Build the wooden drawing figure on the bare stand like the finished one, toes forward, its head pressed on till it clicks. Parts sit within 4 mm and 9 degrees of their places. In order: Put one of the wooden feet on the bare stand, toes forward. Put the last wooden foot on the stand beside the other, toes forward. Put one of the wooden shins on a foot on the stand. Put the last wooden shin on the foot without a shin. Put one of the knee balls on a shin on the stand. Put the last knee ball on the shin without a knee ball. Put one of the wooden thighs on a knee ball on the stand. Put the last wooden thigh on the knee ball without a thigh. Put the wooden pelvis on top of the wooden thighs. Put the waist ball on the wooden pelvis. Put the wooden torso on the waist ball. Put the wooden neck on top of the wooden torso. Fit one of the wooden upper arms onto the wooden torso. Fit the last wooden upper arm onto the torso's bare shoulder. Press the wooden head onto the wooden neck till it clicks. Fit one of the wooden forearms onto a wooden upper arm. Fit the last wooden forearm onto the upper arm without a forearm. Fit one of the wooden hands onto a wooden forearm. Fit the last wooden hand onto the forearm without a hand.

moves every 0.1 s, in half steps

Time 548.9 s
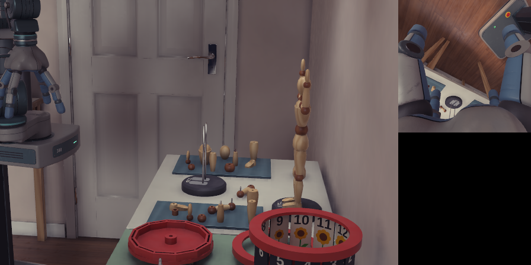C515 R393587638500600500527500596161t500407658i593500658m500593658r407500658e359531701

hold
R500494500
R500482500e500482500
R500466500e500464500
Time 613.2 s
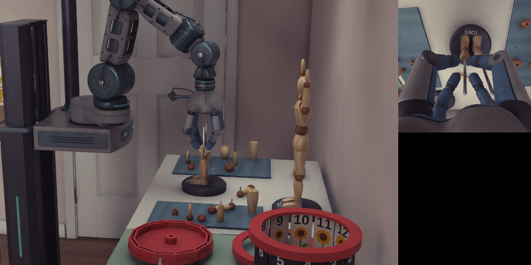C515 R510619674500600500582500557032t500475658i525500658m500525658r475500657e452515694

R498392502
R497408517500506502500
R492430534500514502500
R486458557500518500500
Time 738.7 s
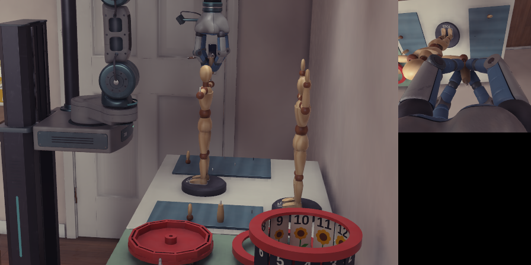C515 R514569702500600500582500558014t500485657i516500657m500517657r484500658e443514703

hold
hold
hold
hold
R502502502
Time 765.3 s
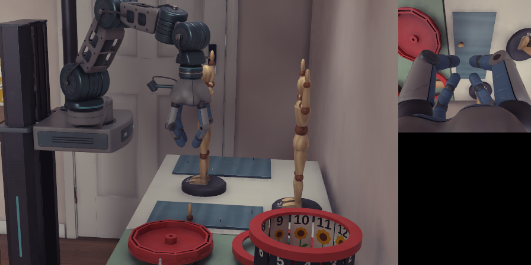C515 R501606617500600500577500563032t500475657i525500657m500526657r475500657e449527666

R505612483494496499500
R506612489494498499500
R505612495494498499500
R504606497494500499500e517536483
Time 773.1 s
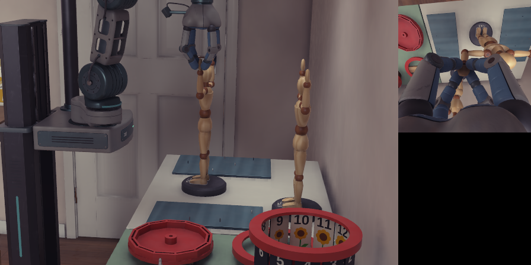C515 R507560656500600500582500558016t500481657i517500657m500515658r483500657e446515689

Rt500491501i508500500m500511500r491500500
Rt500496501m500508500r493500500
hold
Rr499500500
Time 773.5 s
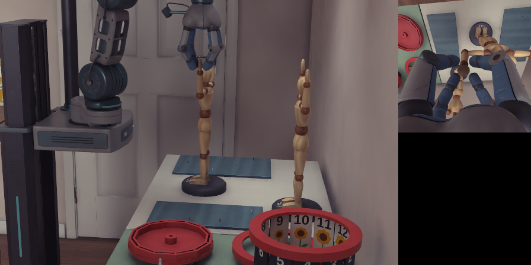C515 R507560656500600500582500558032t500475658i525500657m500525658r475500657e446515689

hold
hold
R498482500
R494462501
R478448500
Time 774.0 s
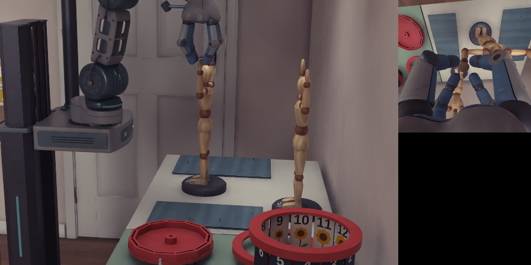C515 R506555656500600500582500558032t500475658i525500657m500526658r475500657e447515689

R455448500
R424462497
R402482497t500494500i506500500m500506500r494500500
R393506494t500482500i518500500m500518500r482500500
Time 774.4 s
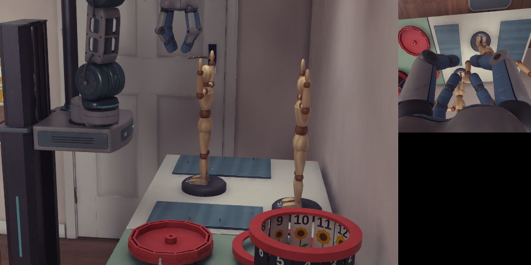C515 R489549655500600499582500558037t500472658i527500657m500528658r472500657e437514691

R397524494t500471500i529500500m500529500r471500500
R426532495t500464500i537500500m500536500r463500500
R459530497t500471500i531500500m500531500r469500500e455502510
R486518498m500520499
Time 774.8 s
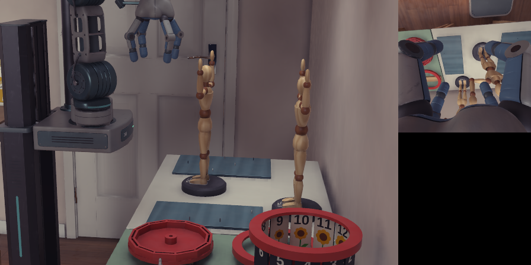C515 R475555654500600500582500558111t500434658i564500658m500564658r436500658e422514696

R496506499
R500500500
hold
hold
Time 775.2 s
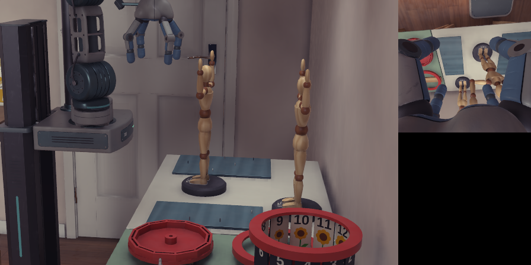C515 R475555654500600500582500558121t500430658i570500658m500570657r430500657e421514696

hold
hold
R500500500
hold
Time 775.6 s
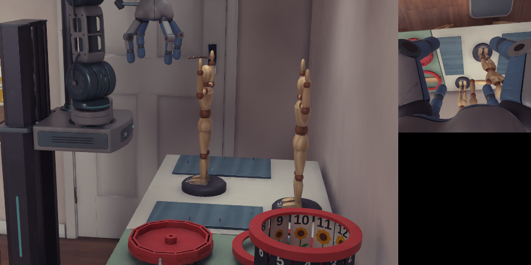C515 R475555654500600500582500558121t500430658i570500658m500570657r430500657e421514696

hold
hold
hold
hold
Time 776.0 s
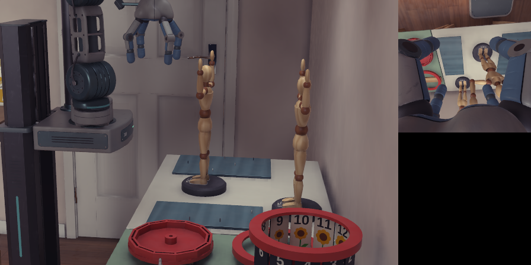C515 R475555654500600500582500558121t500430658i570500658m500570657r430500657e421514696

done
